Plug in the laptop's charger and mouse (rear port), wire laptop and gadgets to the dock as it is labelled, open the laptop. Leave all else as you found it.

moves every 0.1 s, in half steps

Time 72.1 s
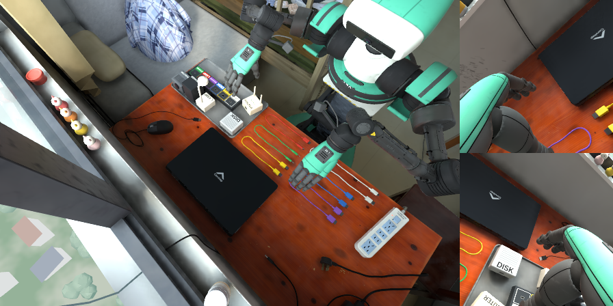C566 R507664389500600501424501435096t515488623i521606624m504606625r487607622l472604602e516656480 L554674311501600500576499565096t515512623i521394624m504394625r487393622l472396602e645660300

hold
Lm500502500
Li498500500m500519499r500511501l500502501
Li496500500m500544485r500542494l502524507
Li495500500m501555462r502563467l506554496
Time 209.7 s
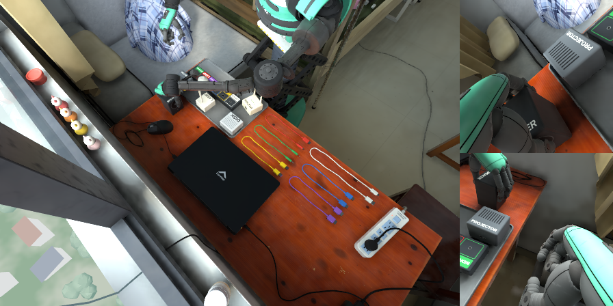C566 R430691475527593474431500428015t517526606i517568608m506544574r490540566l479539560e469644582 L429706405499600500564501423059t514492625i521417625m504418625r488419622l473418610e525647380

hold
L500496500
hold
hold
hold
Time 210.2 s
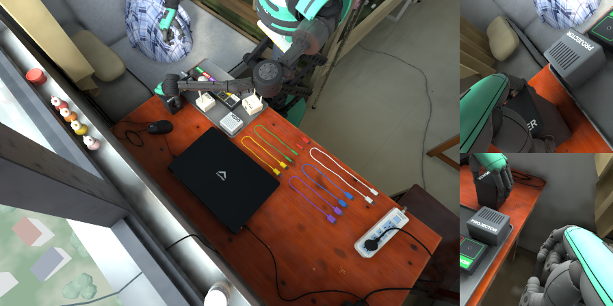C566 R429691475527593474431500428015t517526606i517568608m506544574r490540566l479539560e469644582 L429706405499600500564501423059t515492625i520417625m504418625r487419622l473419610e525647380

L502498501
L502500501t501467494i500518498m500510498r500505499
Lt501500500i500501500m500501500r500501500
Lt500501500i500499500m500499500r500499500l500499500
Lt500501500i500498500m500498500r500498500l500498500
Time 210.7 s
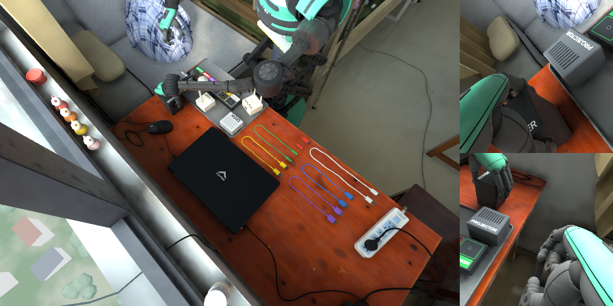C566 R430691475527593474431500428015t517526606i517568608m506544574r490540566l479539560e469644582 L429706405499600500564501423063t515495624i520416625m504417625r487419622l473419610e525647380

Lt499500500i500498500m500497500r500497500l500497500
Lt500501500i500497500m500497500r500496500l500497500
Lt500506499i500492500m500492500r500492500l500492499
Lt500508499i500488500m500489500r500489500l500489498
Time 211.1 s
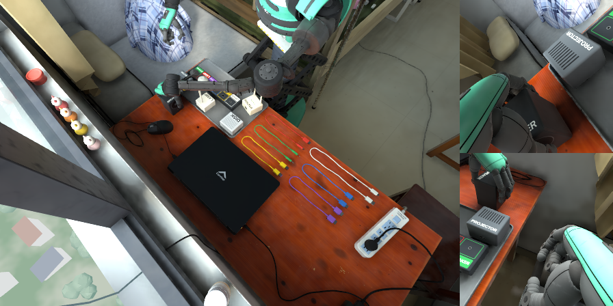C566 R430691475527593474431500428015t517526606i517568608m506544574r490540566l479539560e469644582 L429706405499600500564501423074t515499624i520409626m504411626r487412622l473411609e525647380

Lt500504500i501492500m500492500r500492500l500492498
Lt500500501i501498500m500498500r500497500
Lt500497501i500503500m500502500
Li500504500
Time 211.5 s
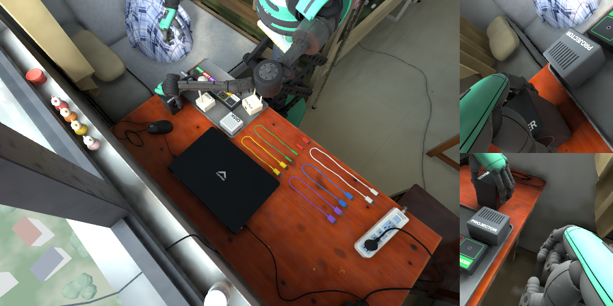C566 R430691475527593474431500428015t517526606i517568608m506544574r490540566l479539560e469644582 L429706405499600500564501423080t515501625i521405626m504406626r487406622l473406607e525647380

hold
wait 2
Lt500499500
L500498500500502500500e496482499
Le494472498
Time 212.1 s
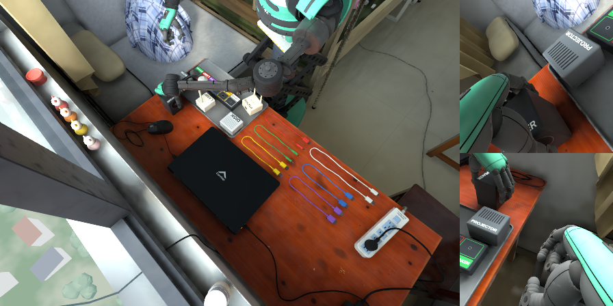C566 R430691475527593474431500428015t517526606i517568608m506544574r490540566l479539560e469644582 L429706405499600500563501422076t515499625i521408626m504407626r487407622l473406607e525646380

Le494470498
hold
hold
L500500500
hold
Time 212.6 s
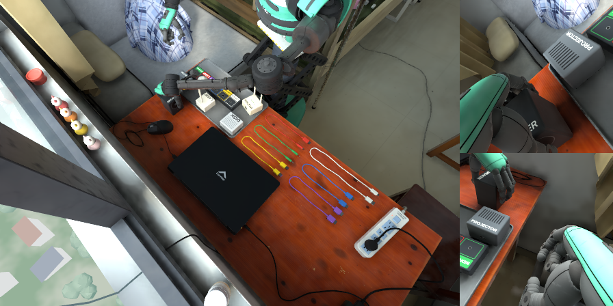C566 R430691475527593474431500428015t517526606i517568608m506544574r490540566l479539560e469644582 L429706405499600500563501422076t515499625i521408626m504407626r487407622l473406607e524642380

hold
L501478503t500502500i500498500m500498500r501498500l500498499
L503454505t500508500i500492500m500493500r501493500l499494497
L503428509500498500500m500493500r500493500
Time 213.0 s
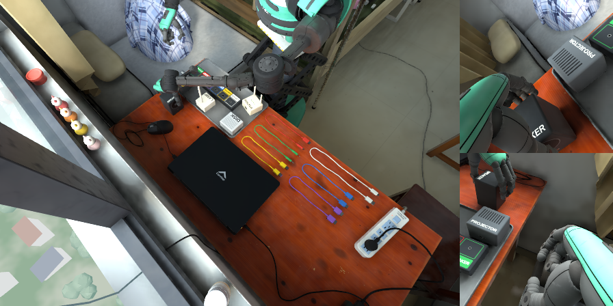C566 R430691475527593474431500428015t517526606i517568608m506544574r490540566l479539560e469644582 L430700406499600500563500422087t515504625i521402626m503403626r488402622l473405607e525640379

L507414519e508452488
L511416539500496500500
L518434564500492500500
L523466582501490498500
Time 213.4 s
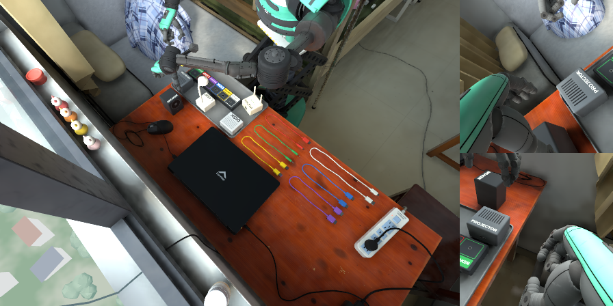C566 R430691475527593474431500428015t517526606i517568608m506544574r490540566l479539560e469644582 L432684416499600500567500425092t515507625i521400626m503400626r487400622l472403606e527631376

L525490589501490498500
L523520589500490500500e494482505
L520542577500490500500e491490508
L515550553e489504509
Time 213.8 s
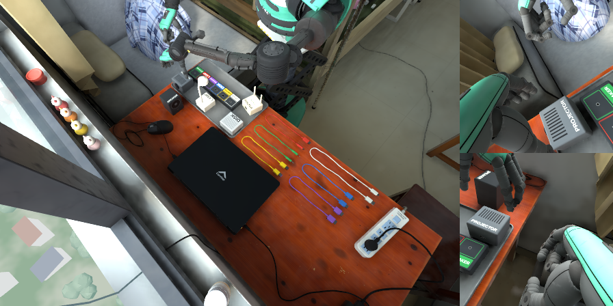C566 R430691475527593474431500428015t517526606i517568608m506544574r490540566l479539560e469644582 L436689432500600499571500430092t515507625i521400626m504400626r487400622l472403606e526627377

L508544528502498501500
L503526509
hold
L500500500
hold
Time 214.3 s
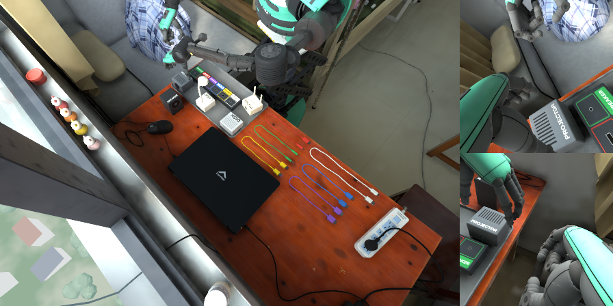C566 R430691475527593474431500428015t517526606i517568608m506544574r490540566l479539560e469644582 L437694436500600500572500430092t515507625i521400626m504400626r487400622l472403606e525629378

L502502501
L506512500
L512524502
L512540502
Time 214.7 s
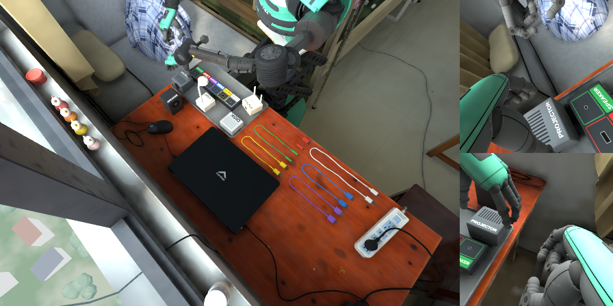C566 R430691475527593474431500428015t517526606i517568608m506544574r490540566l479539560e469644582 L439698436500600500572500431092t515507625i521400626m504400626r487400622l472403606e525630377

L508548502
L504546501
L500534500
L500522500e497504503
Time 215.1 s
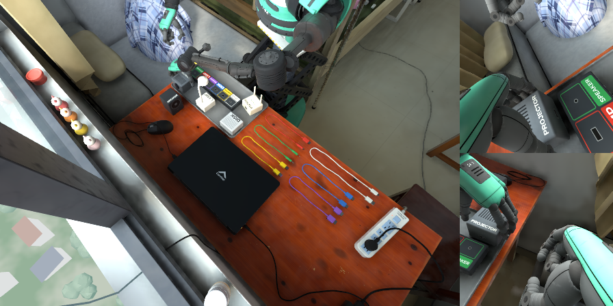C566 R430691475527593474431500428015t517526606i517568608m506544574r490540566l479539560e469644582 L440707436500600500572500430092t515507625i521400626m504400626r487400622l472403606e525635378

L500514500
L500508500
L501506498
L500502500
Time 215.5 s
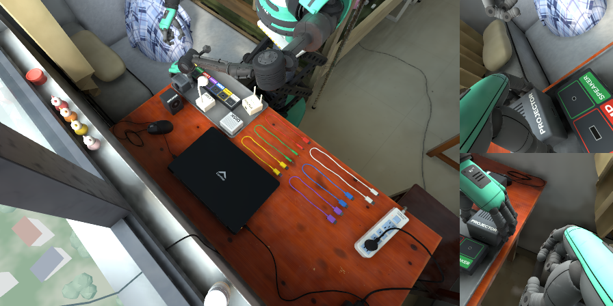C566 R430691475527593474431500428015t517526606i517568608m506544574r490540566l479539560e469644582 L439709436500600500572500430092t515507625i521400626m504400626r487400622l472402606e525635378

hold
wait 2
Lt500497500i500505500m500504500r500504500l500505502
hold
Lt500497500m500504500r500504500l500505502
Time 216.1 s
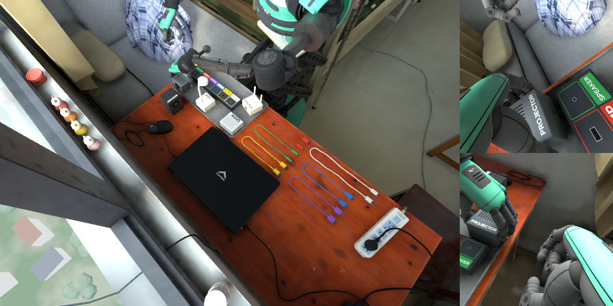C566 R429691475527593474431500428015t517526606i517568608m506544574r490540566l479539560e469644582 L439709436500600500572500430085t515504625i521404626m504404626r487403622l473407608e525635378

Lt500497500i500504500m500505500r500504500l500499500
Lt500497500i500504500r500504500
Lt500497500i500504500m500505500r500505500
Lt500497500i500504500m500505500r500505500
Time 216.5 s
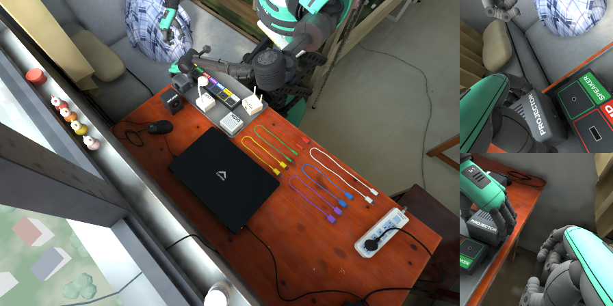C566 R430691475527593474431500428015t517526606i517568608m506544574r490540566l479539560e469644582 L439709436500600500572500430077t515500625i521408626m504408626r487408622l472406607e525635378

Li500499500m501500500r500505500l500499500
Lt500498500m500499500r500499500
Lt500492500i500505500m500503499r500501500
Lt501467498i500519500m500510499r500504500l500502501
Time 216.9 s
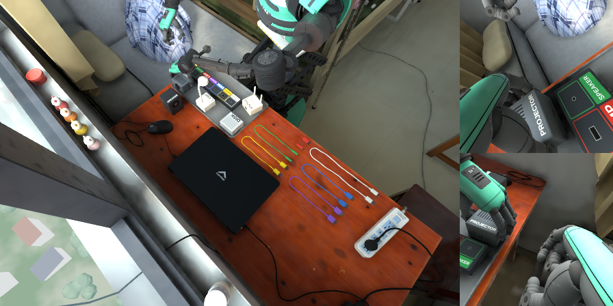C566 R430691475527593474431500428015t517526606i517568608m506544574r490540566l479539560e469644582 L440709436500600500572500430072t515497625i521409626m504409625r487409622l473406607e525635378

Lt503447488i499530497m500517498r501507500l500504501
Lt504441483i499533495m500518497r501509500
Lt504441482i499535495m501520497l500506502
Lt504441481i500535494r500509500l500506502
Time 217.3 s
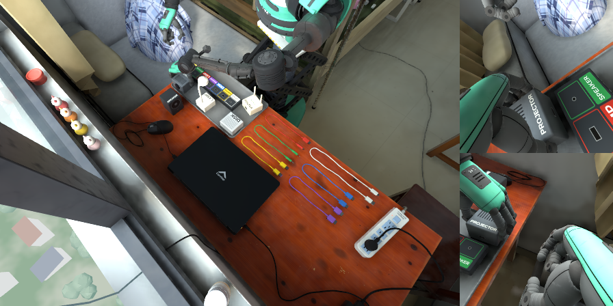C566 R430691475527593474431500428015t517526606i517568608m506544574r490540566l479539560e469644582 L439709436500600500572500430069t516494625i520410625m503410625r487410622l473409608e525635378

hold
Ll500503501
hold
hold
Lt500441481l501502501
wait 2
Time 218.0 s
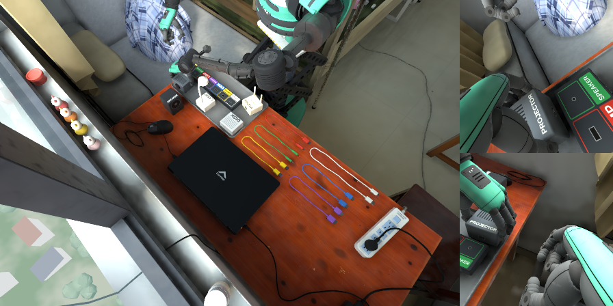C566 R430691475527593474431500428015t517526606i517568608m506544574r490540566l479539560e469644582 L440709436500600500572500430069t518495625i521410625m504411625r487411622l473410609e525635378

L501472498
L501444496500496500500
L500412492500488500500t499441481r501508499l501501500
L504398487500478500500e519436487
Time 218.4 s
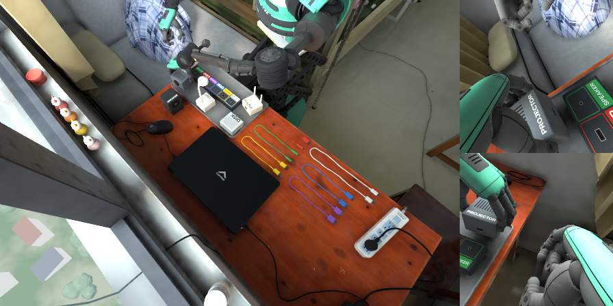C566 R429691475527593474431500428015t517526606i517568608m506544574r490540566l479539560e469644582 L440699435500600500574500433069t518495625i521410625m504411625r487411622l473410609e526630377

L505400478500468500500e525428487
L506414475500464500500e526430491
L506422473500462500500t498441481r501509500
L506424473498462499500
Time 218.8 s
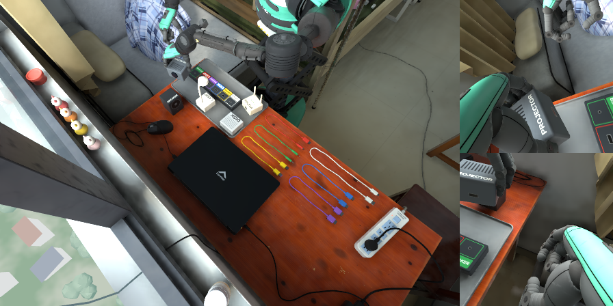C566 R429691475527593474431500428015t517526606i517568608m506544574r490540566l479539560e469644582 L441681430500600500589500454069t518495625i521411625m504411625r487412622l473410609e532616374

L505424472498462499500
L504426474500462500500
L506434475500462500500
L506442475500462500500e517458507
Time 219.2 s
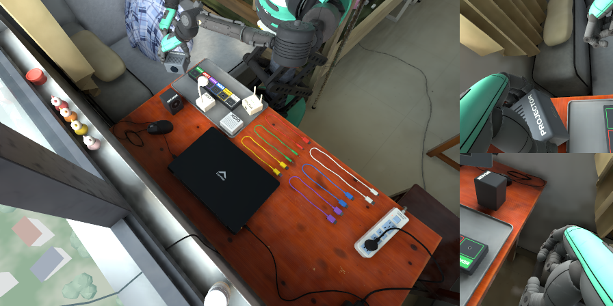C566 R429691475527593474431500428015t517526606i517568608m506544574r490540566l479539560e469644582 L442666424501600500598499480069t517495625i521411625m504411625r488412622l473410609e536607374

L504454474498462499500e514462509
L504466474498462499500e509466511
L505478472498462499500
L505484472500462500500
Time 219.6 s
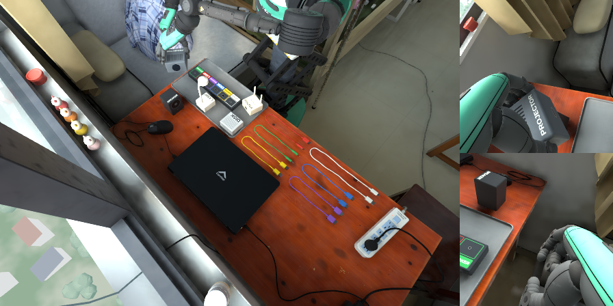C566 R429691475527593474431500428015t517526606i517568608m506544574r490540566l479539560e469644582 L443659418501600499600499508069t517495625i521411625m504411625r488412622l473410609e539600376

L506490473500462500500t498440481i500534495r501508499l502500500
L506494473498464499500
L504494474498464499500
L504496474498462499500e498480514
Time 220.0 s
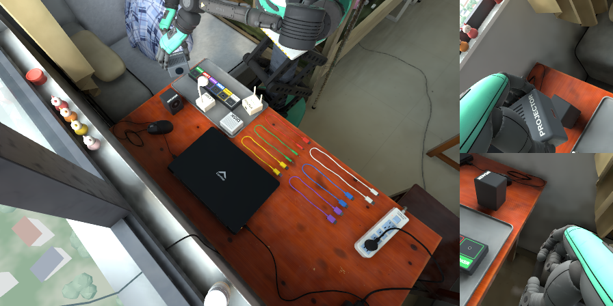C566 R430691475527593474431500428015t517526606i517568608m506544574r490540566l479539560e469644582 L444658412502600499594499535069t513495625i522411625m505411625r488410621l474407608e539597378

L506496475498462499500i499533495m500519497l500502501
L506496473498462499500
L506498473500462500500t503441482l499502501
L505498472500462500500
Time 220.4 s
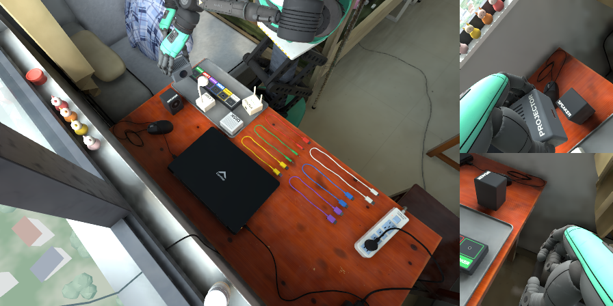C566 R430691475527593474431500428015t517526606i517568608m506544574r490540566l479539560e469644582 L445658407502600499580499560069t513495625i522411625m504411625r488410621l474407608e538595380

L504498474498462499500
L506496475498462499500e489490515
L506496475498464499500t504441482i498533495r500509500e489490515
L505496472500464500500e487494515
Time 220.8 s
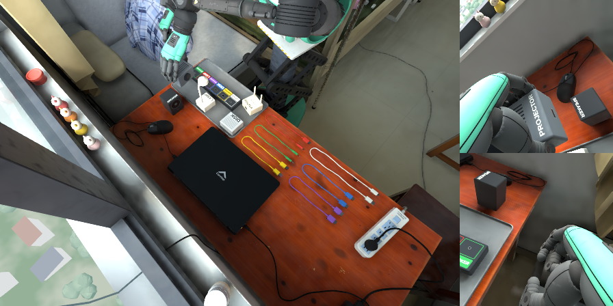C566 R429691475527593474431500428015t517526606i517568608m506544574r490540566l479539560e469644582 L446658401503600499561499579069t513495625i522411625m504411625r488410621l473407608e535593383

L506500475500462500500e485498514
L506502473498462499500e483500516
L504506474498462499500t505441482
L504512474500462500500
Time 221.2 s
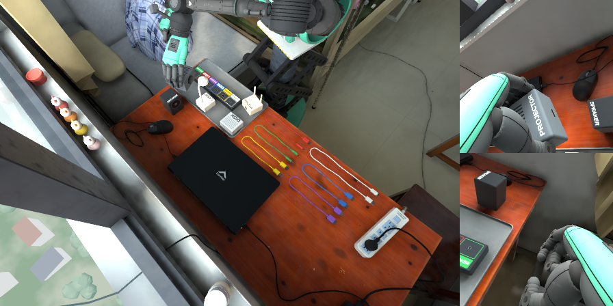C566 R430691475527593474431500428015t517526606i517568608m506544574r490540566l479539560e469644582 L447659395503600500537499593069t514495625i521411625m504411625r488410622l473407608e532594386

L506520473500462500500
L506530473498462499500
L505544472498464499500
L504556474498464499500e472526510
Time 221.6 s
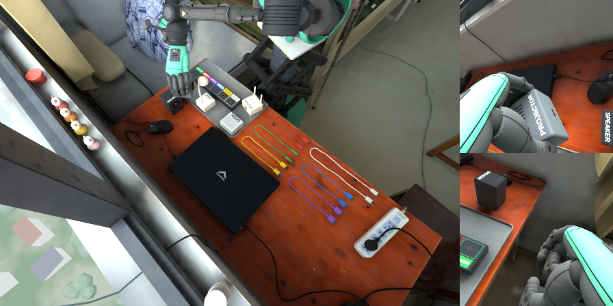C566 R430691475527593474431500428015t517526606i517568608m506544574r490540566l479539560e469644582 L448666389503600500510500600069t515495625i521411625m504411625r488411622l473408608e527598387

L505566472500462500500e470532509
L505570472500462500500e470538508
L506572473500462500500e471544506
L506570475498462499500e474556502
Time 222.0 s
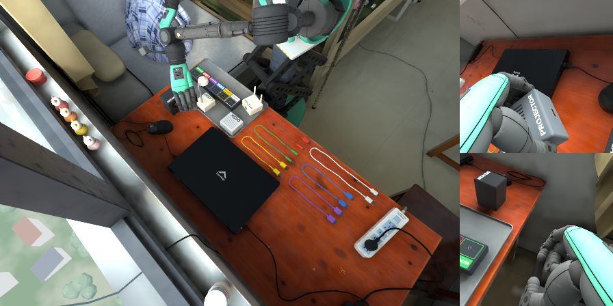C566 R429691475527593474431500428015t517526606i517568608m506544574r490540566l479539560e469644582 L449681383503600501482500598069t516495625i521411625m504411625r488411622l473408608e521605388

R502500501 L506572473498462499500e475568499
L504574474500464500500e478574497
L503556478500472500500e485562500
L507550485500480500500
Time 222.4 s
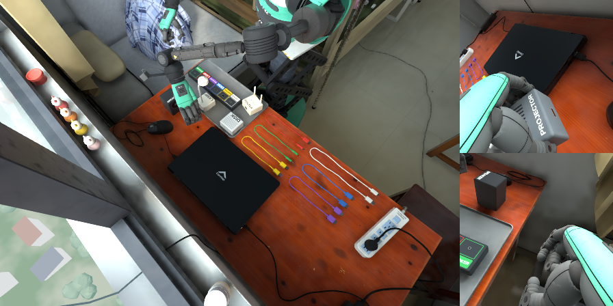C566 R430691475527593474431500428015t517526606i517568608m506544574r490540566l479539560e469644582 L450696378504600501458501591069t516495625i521411625m504411625r488411622l473408608e516620388

L502522492
L501506498500496500500
L500496500
hold
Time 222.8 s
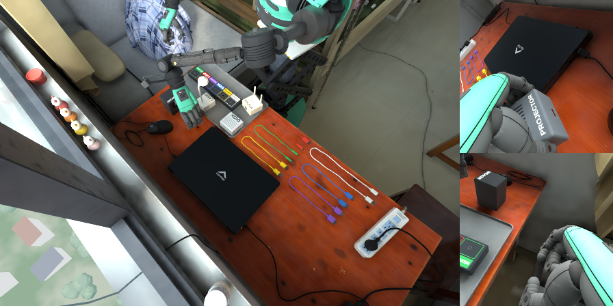C566 R430691475527593474431500428015t517526606i517568608m506544574r490540566l479539560e469644582 L450699377504600501453501588069t516495625i521411625m504411625r488411622l473408608e516623389

hold
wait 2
L499494502
hold
hold
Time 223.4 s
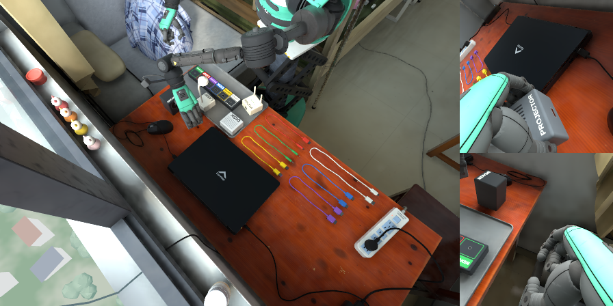C566 R430691475527593474431500428015t517526606i517568608m506544574r490540566l479539560e469644582 L450699377504600501453501588069t516495625i521411625m504411625r488411622l473408608e516623389

hold
L502508501499498502500i500534495r500509500l499500500
L503518499499496502500
L505528497497496501500
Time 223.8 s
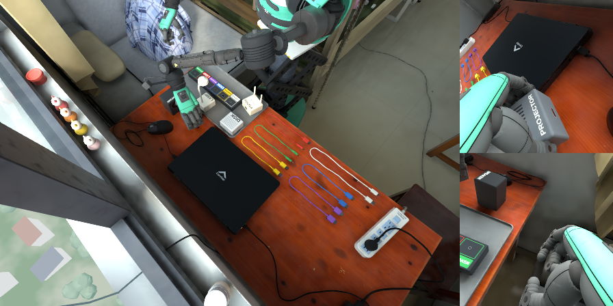C566 R430691475527593474431500428015t517526606i517568608m506544574r490540566l479539560e469644582 L450701377503600501452501588069t516495625i521411625m504411625r487411622l473408608e515624388

L503532499l500501500
L502530501499498502500
L500522500
L501514498
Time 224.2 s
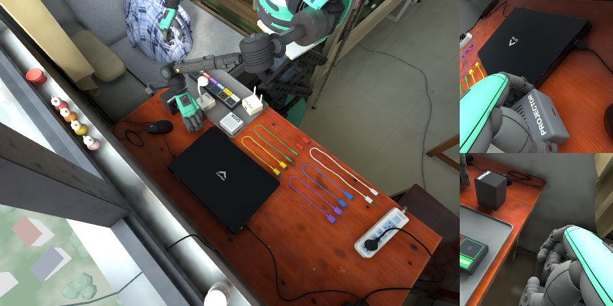C566 R430691475527593474431500428015t517526606i517568608m506544574r490540566l479539560e469644582 L450708377502600500450501587069t517495625i521411625m504411625r487411622l473409609e515628389

L502510501
L502506501t501440481
L500506500
L500504500
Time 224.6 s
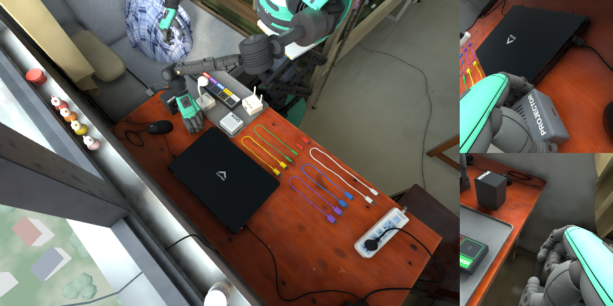C566 R430691475527593474431500428015t517526606i517568608m506544574r490540566l479539560e469644582 L450710377502600500451501587069t517495625i521411625m504411625r487411622l473409609e515630389

L502504501
hold
hold
hold
hold
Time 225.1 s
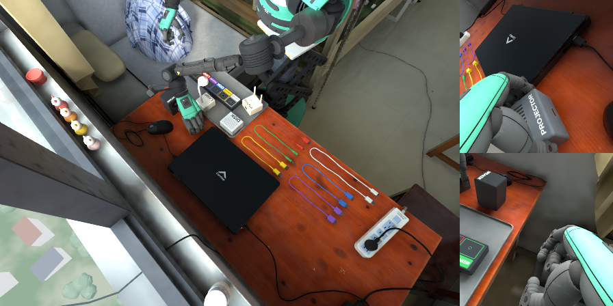C566 R430691475527593474431500428015t517526606i517568608m506544574r490540566l479539560e469644582 L450711376502600500450501587069t517495625i521411625m504411625r487411622l473409608e515630389

L500496500
hold
Lt500440481
hold
L500496500500500500500
hold
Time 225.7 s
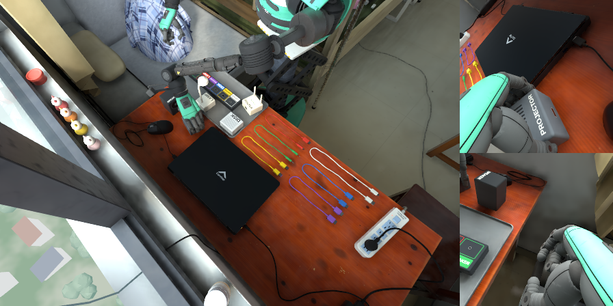C566 R430691475527593474431500428015t517526606i517568608m506544574r490540566l479539560e469644582 L450710376502600500451501587069t516495625i521411625m504411625r487411622l473409608e515630389

hold
L502498501
L502500501t498456491i500524498m501513498r501506500
Lt499487500i500507500m500504500r500502500
Lt500501500i500499500m500499500r500499500l500499500
Lt500501500i500498500m500498500r500498500l500498499
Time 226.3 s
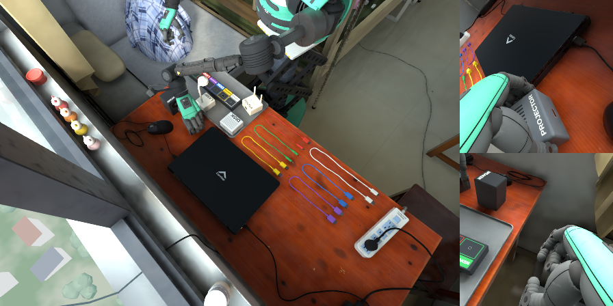C566 R430691475527593474431500428015t517526606i517568608m506544574r490540566l479539560e469644582 L450710376502600500451501587072t517498625i521410625m504410626r487411622l473409609e515630389

Lt500501500i500498500m500498500r500497500l500497499
Lt499501500i500498500m500497500r500497500l499497499
Lt499505499i500494500m500494500r500494500l499494498
Lt499508499i500490500m500491500r500491500l499492496
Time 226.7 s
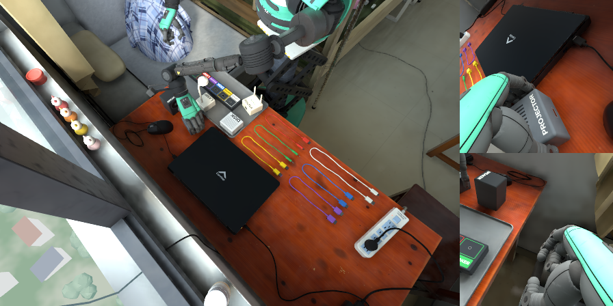C566 R430691475527593474431500428015t517526606i517568608m506544574r490540566l479539560e469644582 L450710377502600500451501587079t516500624i521407625m504406626r487407622l473406607e515630389

Lt499505500i500494500m500494500r500494500l499495498
Li500499500m500499500r500498500l499498499
Lt499499501i500503500r500501500
Lt500498500
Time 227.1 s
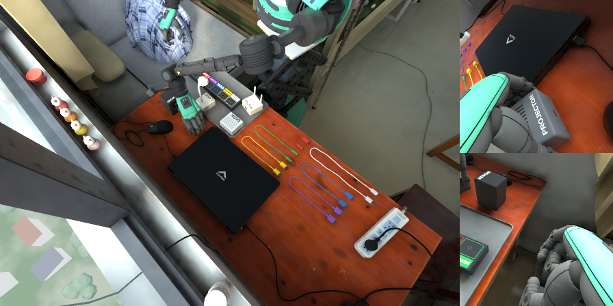C566 R430691475527593474431500428015t517526606i517568608m506544574r490540566l479539560e469644582 L450710377502600500451501587088t515505625i521402626m504402626r487401622l472402606e515630389

hold
Lt500499500
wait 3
L499474502t500498500i500502500m500503500r500502500l500499499
L499446504498502499500t500492501i499504501m500502500r500503500l500501501
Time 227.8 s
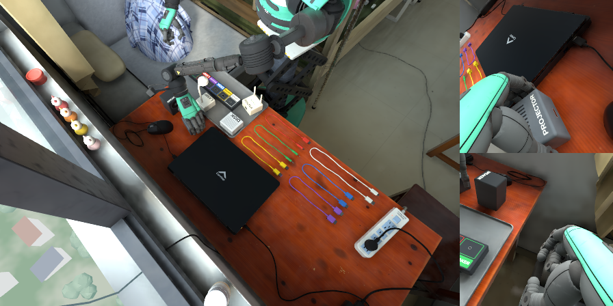C566 R430691475527593474431500428015t517526606i517568608m506544574r490540566l479539560e469644582 L450710377502600500451501587086t515504625i521403625m504402626r487402622l472402606e515629389

L495420511498510499500t500499500i500502500r500501500
L488414519500522500500t500492501i500504501m500502500r500501500
L482428526500530500500t500482501i500509501m500505500e509454499
L478452529500536500500t500499500i499500500m500501500e506464502
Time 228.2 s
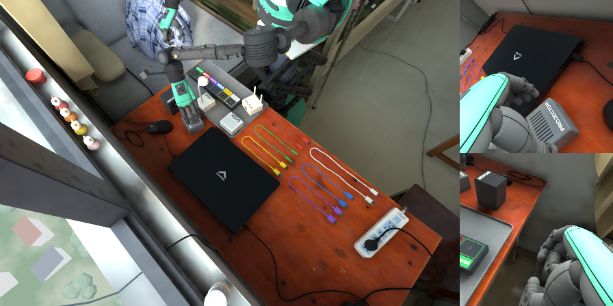C566 R430691475527593474431500428015t517526606i517568608m506544574r490540566l479539560e469644582 L448693380502600499463501593071t515493626i521409627m504406626r487404622l472403606e517620387

L478472531500538500500t500508499i500496499m500499500e503472503
L478480531500538500500
L476488530500538500500
L476492530502538501500
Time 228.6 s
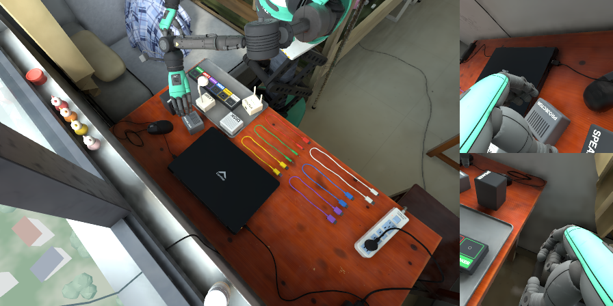C566 R430691475527593474431500428015t517526606i517568608m506544574r490540566l479539560e469644582 L443688386502600499490501599080t515500625i521405626m504405626r487404622l472403606e518615388

L478498531502538501500
L476498530500538500500
L476500530500538500500
L477498533499538502500e502492501
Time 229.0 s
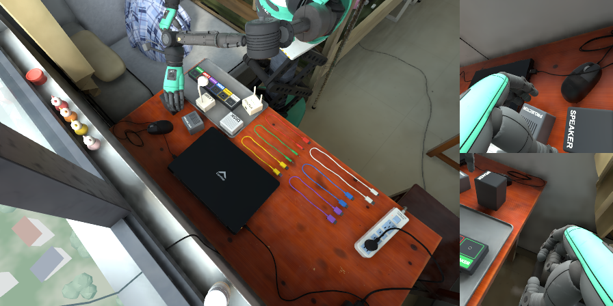C566 R430691475527593474431500428015t517526606i517568608m506544574r490540566l479539560e469644582 L438688393502600499518500598081t515501625i521405626m504405626r487404622l472403606e518615388

L478498531499538502500e504490499
L478496531502538501500e502492501
L478496531502538501500
L476492530500538500500
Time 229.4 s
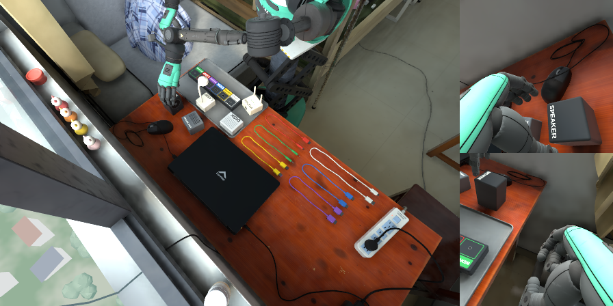C566 R430691475527593474431500428015t517526606i517568608m506544574r490540566l479539560e469644582 L433687399501600500545500589081t515501625i521405626m504405626r487404622l472403606e518613388

L478496531500538500500
L477496528499538502500
L483508522501530503500
L489518515502518501500
